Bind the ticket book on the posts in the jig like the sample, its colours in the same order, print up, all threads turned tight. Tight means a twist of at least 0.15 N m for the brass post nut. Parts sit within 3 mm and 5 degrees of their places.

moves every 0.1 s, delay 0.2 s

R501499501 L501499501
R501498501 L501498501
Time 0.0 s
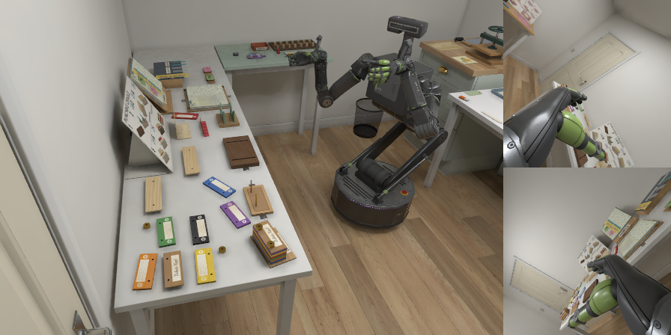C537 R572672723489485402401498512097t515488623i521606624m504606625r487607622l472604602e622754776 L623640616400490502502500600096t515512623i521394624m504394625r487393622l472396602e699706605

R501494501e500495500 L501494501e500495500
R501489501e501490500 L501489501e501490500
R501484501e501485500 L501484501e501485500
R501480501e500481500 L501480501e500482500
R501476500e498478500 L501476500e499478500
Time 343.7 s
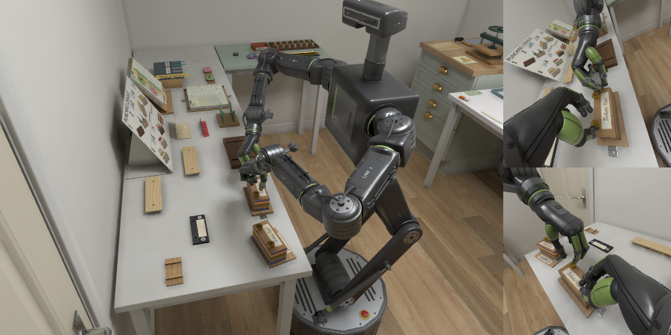C537 R509705527539580454426497433006t516536623i524557626m505557625r490540565l478540557e525641634 L510703503509599512564504423024t515473624i524434625m506435625r490460566l479461559e561656412

R498496495509491512500t500497500 L504502496513483490500i500503500m500504500
R499496496509491511500t500496500i500504500m500504500l501499501 L505502497513482490500t500497500i500503500m500504500
R499497496509491511500 L505502497513482490500t500497500i500503500m500504500
R499497495509491512500t499496500i500504500m501503499 L505502497513483491500t500497500i500504500m500504500
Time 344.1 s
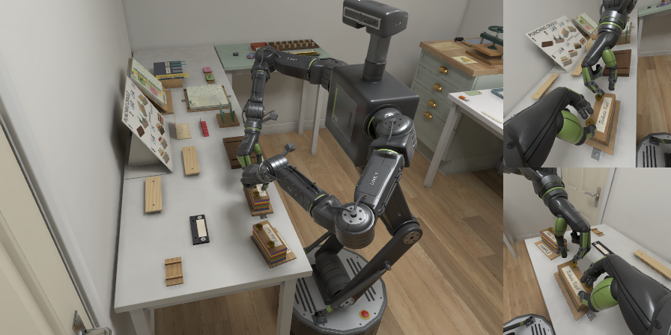C537 R508704525531590469435496424017t516531624i523562625m506563625r490540566l478540559e522638630 L511703502517593532580506441017t515470624i524437625m506439625r490460566l479461559e566659409

R499497495508491512500i500503500m500502499 L505502496514484491500t500499500i500504500m500504500
R500497496508491511500t499496500i500504500m500504500 L505502497515484492500t500503500i500504500m500504500
R499497496509491511500e490485481 L505502497513487494500i500504500m500504500
R499497496509491511500t500497500i500503500m500503500e491487482 L504502498510491497500i500504500m500504500
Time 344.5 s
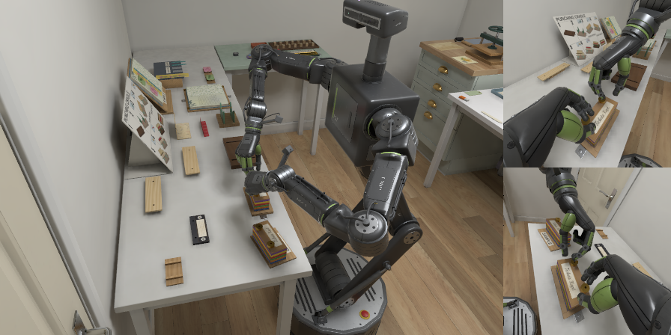C537 R507703524518597485447497415025t515527624i523566625m506566625r490540566l479539560e517634624 L513704501519582554593502464009t515467624i524441625m506444625r490460566l479461559e574662406

R499497496507493509500m500502500e493491486 L502500500506496499500i500504500m500503500e506500498
R500498498505494507500 L502500501502499499500i500504500
R500498500503497504500 Lt500498500i499500500
Lt501493499i499501499m500502499r500500499l500500499
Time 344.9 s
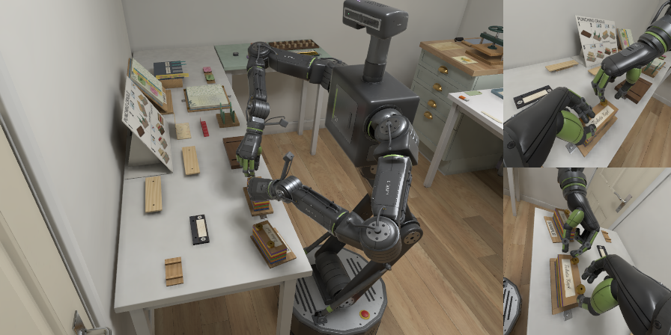C537 R506702522505600499458501409032t515524624i524570625m506570625r490540566l479539560e514629618 L514705501516571569597500478008t515470624i524446625m506449625r490460566l479461559e580665405

Lt500495500i500502500m500501500r499500500l499500500
Lt500496501l500500501
R501499500 Lt499497501m500499501l500500501
Lt500496500
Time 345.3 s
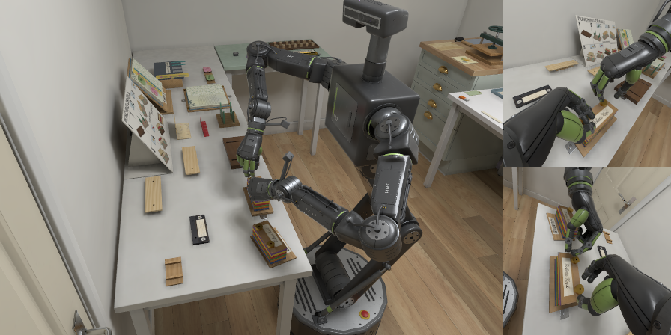C537 R505702522501600502461502408032t515523624i524570625m506570625r490540566l479539560e513628616 L514705501516571569597500478001t516465623i523448625m506450625r490460566l479461559e580664405

Lt500494500
Lt500495500
Lt500499499i500501500m500501499
Lt500494498i499503499m500503498r500500499l500500499
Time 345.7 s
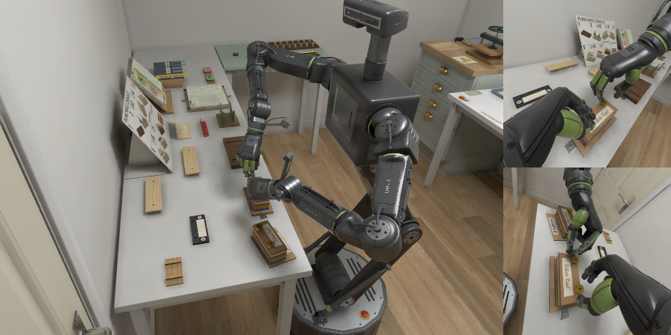C537 R505702522501600502461502408032t515523624i524570625m506570625r490540566l479539560e513628616 L514704501516571569597500478000t515461624i524449625m506450626r490460566l479461560e580664405

R501499502 L501499501t501490496i498506498m500505497r501500497l501500497
Lt501492497i499504498m500504498
Lt500497499i500502499m500502499r500500497l501500497
L501499501r500500497l500500498
Ll500499498
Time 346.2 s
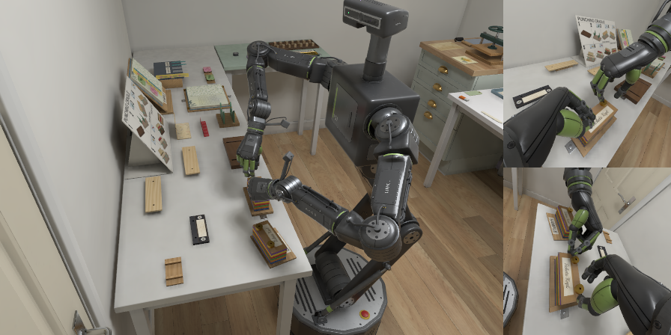C537 R505702523501600502461502408032t515523624i524570625m506570625r490540566l479539560e513628617 L514704501516571569597500478000t515458624i523450625m506450625r490460564l479461557e580664405

Lr500499498
L503500500
L505504498501499501500
L505507497
L503508499500500500500
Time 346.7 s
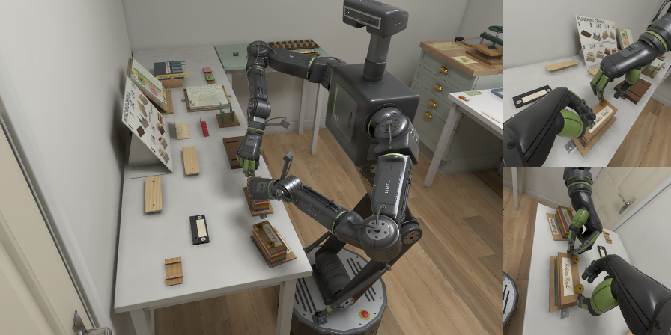C537 R505702523501600502461502408032t515523624i524570625m506570625r490540566l479539560e513628617 L514705501516571569597500478000t515459624i524450625m506450625r490459560l479460555e580664405

L501508500
R500500501 L501507501
L501506501
L500506501
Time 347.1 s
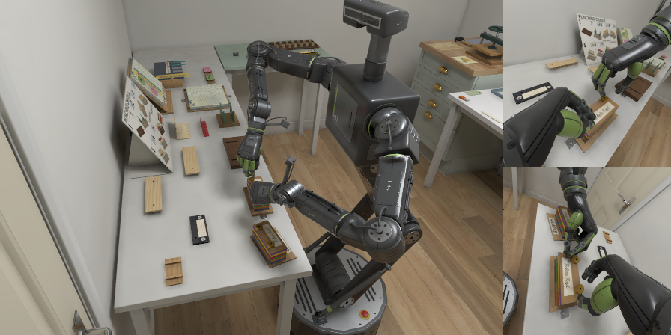C537 R505702522501600502461502408032t515523624i524570625m506570625r490540566l479539560e513628617 L515708500515571569598500478000t515459624i524450625m506450625r490459560l479460555e582665404

L500507500
L501511500
L502511502
Lt500496499m500499501
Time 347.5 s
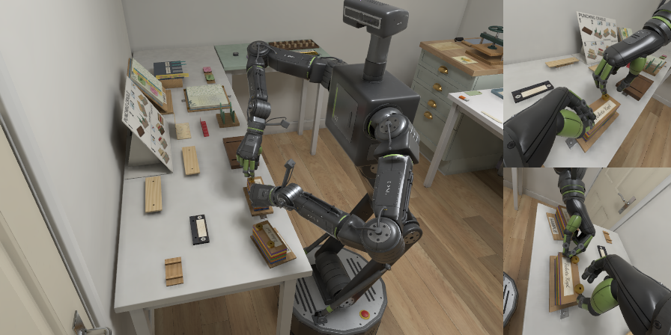C537 R505702523501600502461502408032t515523624i524570625m506570625r490540566l479539560e513628617 L515711500515571569598501478000t515460624i524450625m506452624r490459560l479460555e582666405

hold
Lm500498502
hold
Lt500496498
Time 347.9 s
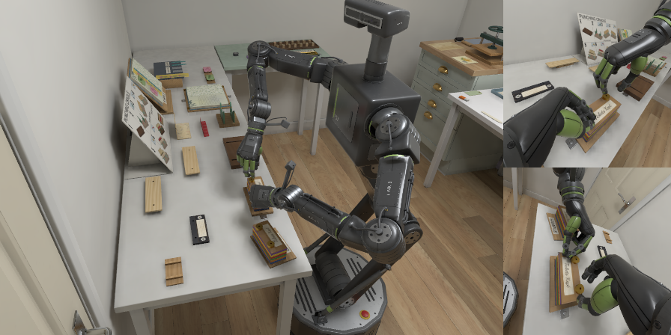C537 R505702522501600502461502408032t515523624i524570625m506570625r490540566l479539560e513628616 L515711500514570570598502479000t515460624i524451625m506454623r490459560l479460555e582666405

L503511501m500497502
L503514501498501497500
L503515501i499501500
L503515501498501497500
Lt501496499m500496503
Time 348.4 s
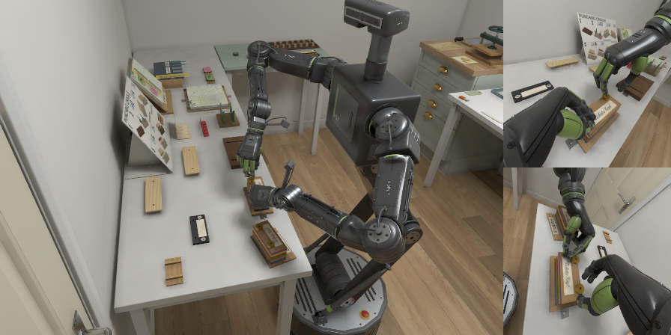C537 R505702523501600502461502408032t515523624i524570625m506570625r490540566l479539560e513628616 L515711500514570570598501478000t515461624i524451625m506455622r490459560l479460555e582666405

hold
hold
R496504498499500501500
R493508496498500501500
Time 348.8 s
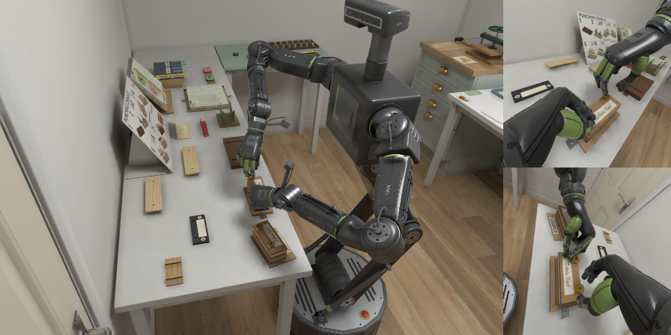C537 R505702523501600502461502408032t515523624i524570625m506570625r490540566l479539560e513628616 L515711500515570569598501478000t516461624i523451625m506456621r490459560l479460555e581666405

R495511497
R498512499 Lm500493505
R500511500
R501509500
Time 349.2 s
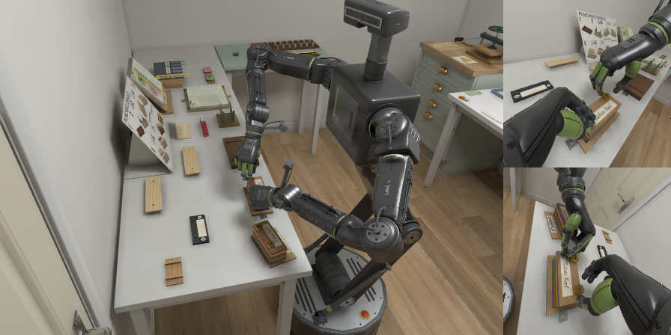C537 R503706521500600500461500408032t515523624i524570625m506570625r490540566l479539560e513631616 L514711500515570569598501478000t516461624i523450625m505457620r490459560l479460555e581666405

R501507500t500504500i500498500m500498500r500500499l500500499
R500504500t500502500r500501500l500500501
Rt500503500r500500499l500500499 Lt500496499
R500500500t500499500m500501500r499500500l500500501
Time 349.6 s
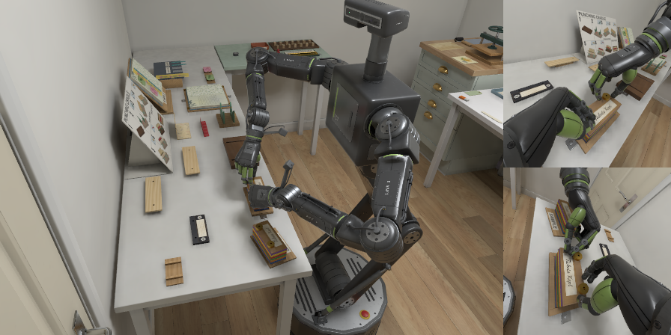C537 R503710521500600500461500408030t515525624i524569625m506569625r490540566l479539559e512634615 L514711500515570569598501478000t516461624i523450625m505457620r490459560l479460555e581666405

Rt500503500i500498500m500498500r500500499l500500499
Rt500499500i501500500m500499500r500500501l500500501
Ri500501500
Ri500501500
hold
Rr500500499
hold
Lm501494505
hold
R499500500
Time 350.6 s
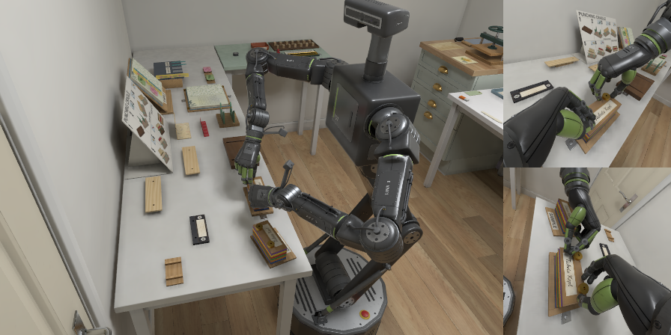C537 R503710521500600500461500408028t515525624i524568625m506568625r490540566l478539560e512635615 L514711500515570569598501478000t516461624i523450625m505457620r490459560l479460555e581666405

hold
hold
hold
hold
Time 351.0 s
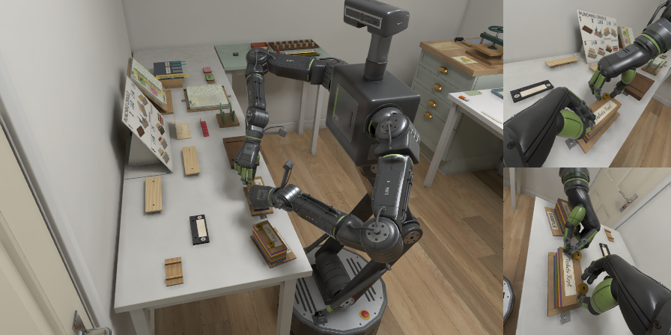C537 R503711521500600500461500408028t515525624i524568625m506568625r490540566l478539560e512635615 L514712500515570569598500478000t516461624i523450625m505457620r490459560l479460555e581666405

R501499500
R502499500
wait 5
Rt500504500i500495500m500495500
hold
Ri500495500m500495500
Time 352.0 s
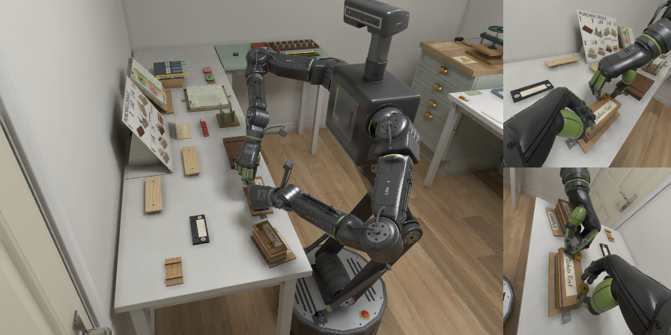C537 R503710521500600500461500408028t515525624i524568625m506568625r490540566l478539560e512635615 L514712500515570569598500478000t516461624i523450625m505457620r490459560l479460555e581666405

Rt500498500i500495500m500495500
Ri500495500m500495500
Ri500495500m500495500
Rm500501500
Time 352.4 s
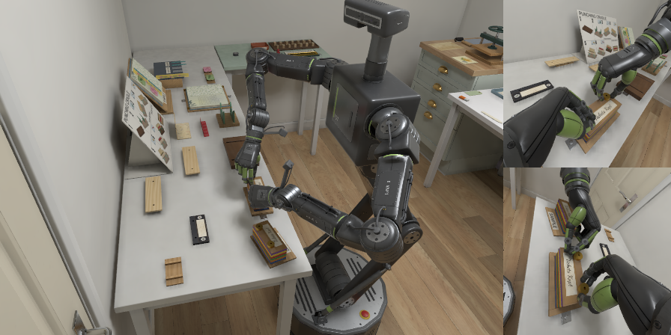C537 R503710521500600500461500408020t515527624i524561625m506561625r490540566l478539560e512635615 L514712500515570569598500478000t516461624i523450625m505457620r490459560l479460555e581666405

R501500501500501500500t501511498i499495498m500495497r500500499l500500498
R501500501500506500500t502521494i498491496m499491495r500500497l501500497
R500500501499511500500t502521494i498490496m499490496
R500499501499513501500t502521494i498489496m499489496r500500497l501501497
R500499501500513501500m500490496r500500497
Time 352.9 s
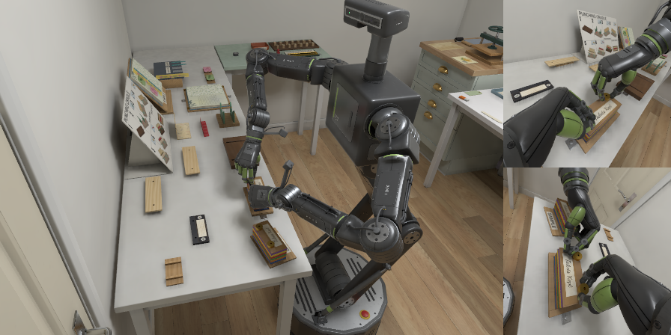C537 R503711521500600500457500410016t515528624i524558625m506559625r490540565l479539558e512636615 L514712500515570569598500478000t516461624i523450625m505457620r490459560l479460555e581666405

R500499500500509500500t503520494r500500497l500500498
Rr500500497l500500498
R500499500
Rr500501497l500501498
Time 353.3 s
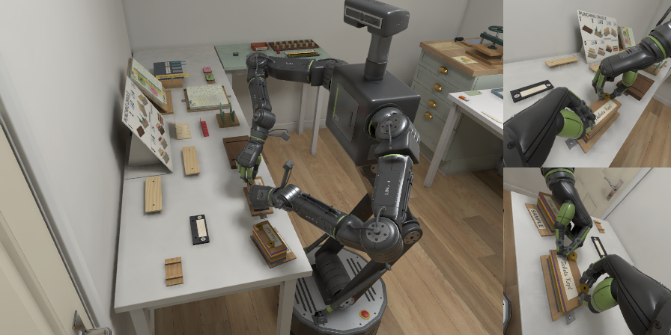C537 R503711521500600500442500418014t514529624i524558625m506558625r490540561l479540555e512640615 L514712500515570569598500478000t516461624i523450625m505457620r490459560l479460555e581666405

R500499500500501500500
R500499500500506500500e498498496
R500499500500511500500r500501499l500501498
R500499500500513500500 L505513500
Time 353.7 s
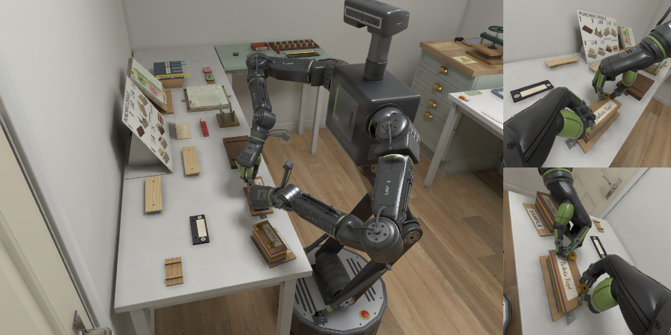C537 R503711521500600500441500419014t514529624i524558625m506558625r490541557l478541553e512640615 L514712500515570569598500478000t516461624i523450625m505457620r490459560l479460555e581666405

R500499500500513500500
R500499500500508500500r499501499
hold
hold
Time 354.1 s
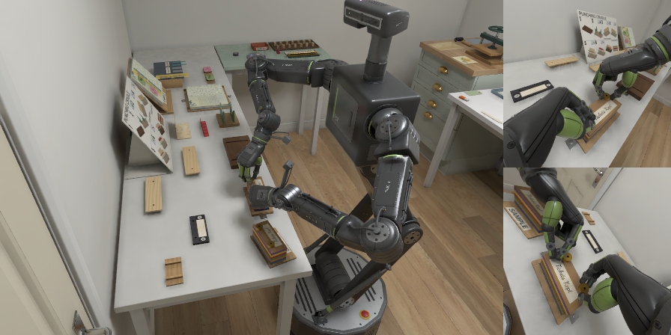C537 R503711521500600500427500432014t514529624i524558625m506558625r490542556l478542551e511642612 L514712500515570569598500478000t516461624i523450625m505457620r490459560l479460555e581667405

hold
R500499500500506500500 Lt499495499
R500499500500512500500
R500499500500514500500
R500499500500513500500t504522493m500489495r500501500
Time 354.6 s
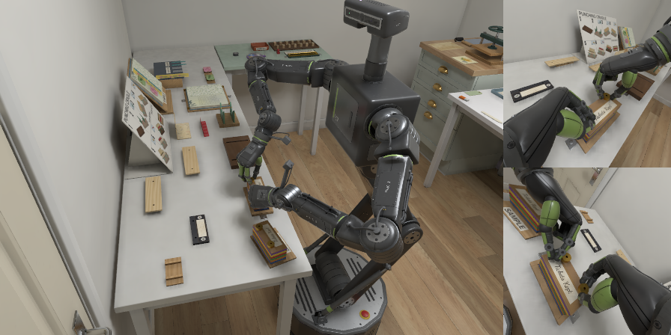C537 R503711521500600500424500435015t514529624i524558625m506558625r490542556l478542551e511643612 L514712500515570569598500478000t516461624i523450625m505457620r490459560l479460555e581667405

R500499500500508500500t504525491i497488495m499488494
Rt505528489i497486494m499486493
Rt505529488
hold
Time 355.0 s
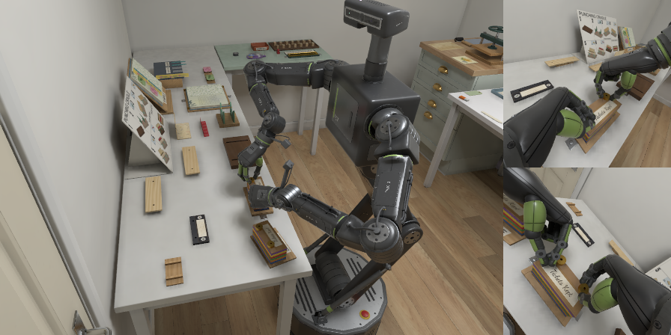C537 R503711521500600500414500449014t514529624i524558625m506558625r490543556l478542551e510645608 L514712500515570569598500478000t516460624i523450625m505457620r490459560l479460555e581667405

R500499500500501500500
R500499500500506500500
R500499501500511500500
R500499500500513500500 Lt500496498
R500499500500513500500t504526491i496487495m499487494e497503488
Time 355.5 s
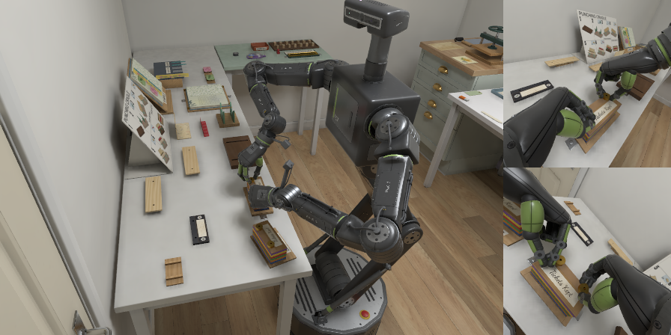C537 R503711521500600500412500452014t515529624i525557625m506558625r490543556l478542551e510646608 L514712500515570569598500478000t516460624i523450625m505457620r490459560l479460555e581667405

R500499500500508500500t504522493i497489496m499489495
Rt504525491i497488495m500488494
Rt504521493i498490496m500490495
hold
